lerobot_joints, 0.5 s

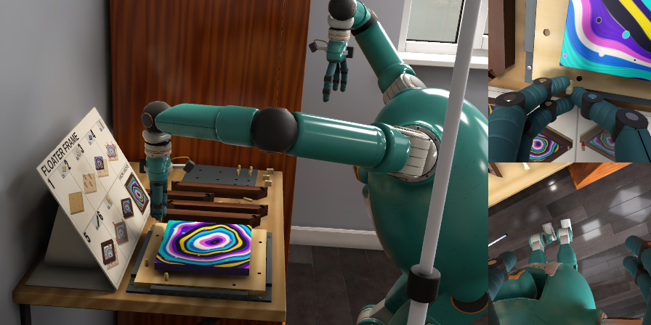R joints 146 83 -69 129 -42 101 5, 281 -177 283, 0 0 -100, -17 -99 0, 113, tips 0 -65 145, 12 64 147, -12 65 146. L joints 120 68 -99 70 -70 81 134, 614 322 74, 0 0 -100, -33 94 0, 0, tips 0 9 145, 12 -8 147, -12 -2 145. Torso joints 402. Base. Camera 123 1587 736, 21 -91 -36, -97 -24 5
{"right_j1.pos": 146.1, "right_j2.pos": 83.1, "right_j3.pos": -69.3, "right_j4.pos": 129.4, "right_j5.pos": -41.7, "right_j6.pos": 100.9, "right_j7.pos": 5.0, "right_grip.pos": 89, "right_thumb_x.pos": 0.0, "right_thumb_y.pos": -65.1, "right_thumb_z.pos": 145.3, "right_index_x.pos": 11.5, "right_index_y.pos": 64.4, "right_index_z.pos": 146.8, "right_middle_x.pos": -11.5, "right_middle_y.pos": 64.9, "right_middle_z.pos": 146.3, "left_j1.pos": 120.1, "left_j2.pos": 67.5, "left_j3.pos": -99.2, "left_j4.pos": 69.8, "left_j5.pos": -70.0, "left_j6.pos": 81.1, "left_j7.pos": 133.8, "left_grip.pos": 0, "left_thumb_x.pos": 0.0, "left_thumb_y.pos": 8.5, "left_thumb_z.pos": 144.9, "left_index_x.pos": 11.5, "left_index_y.pos": -7.9, "left_index_z.pos": 147.0, "left_middle_x.pos": -11.5, "left_middle_y.pos": -2.1, "left_middle_z.pos": 144.8, "t1.pos": 401.9, "forward.pos": 0.0, "left.pos": 0.0, "turn_left.pos": 0.0}

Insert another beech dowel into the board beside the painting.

{"right_j1.pos": 146.2, "right_j2.pos": 83.1, "right_j3.pos": -69.4, "right_j4.pos": 129.4, "right_j5.pos": -41.7, "right_j6.pos": 100.9, "right_j7.pos": 5.0, "right_grip.pos": 89, "right_thumb_x.pos": 0.0, "right_thumb_y.pos": -65.3, "right_thumb_z.pos": 145.3, "right_index_x.pos": 11.5, "right_index_y.pos": 63.9, "right_index_z.pos": 146.5, "right_middle_x.pos": -11.5, "right_middle_y.pos": 64.9, "right_middle_z.pos": 146.2, "left_j1.pos": 117.4, "left_j2.pos": 67.4, "left_j3.pos": -99.6, "left_j4.pos": 67.7, "left_j5.pos": -70.3, "left_j6.pos": 78.6, "left_j7.pos": 135.4, "left_grip.pos": 0, "left_thumb_x.pos": 0.0, "left_thumb_y.pos": 3.0, "left_thumb_z.pos": 142.1, "left_index_x.pos": 11.5, "left_index_y.pos": 1.0, "left_index_z.pos": 143.1, "left_middle_x.pos": -11.5, "left_middle_y.pos": -1.0, "left_middle_z.pos": 144.4, "t1.pos": 401.9, "forward.pos": -0.1, "left.pos": 0.1, "turn_left.pos": 0.0}
